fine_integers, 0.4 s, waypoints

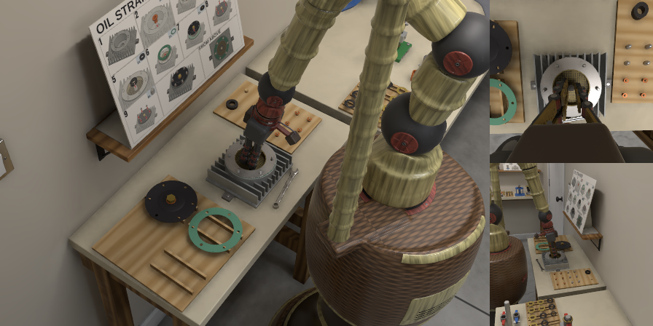R 327 200 62, 18 9 -98, 48 -88 1, 14. Camera -601 755 1329, 56 -32 -77, -47 -88 3
32713,19962,6227,-29905,-7656,-3020,1394

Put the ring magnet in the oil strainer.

32669,19992,6329,-29896,-7638,-3054,2894
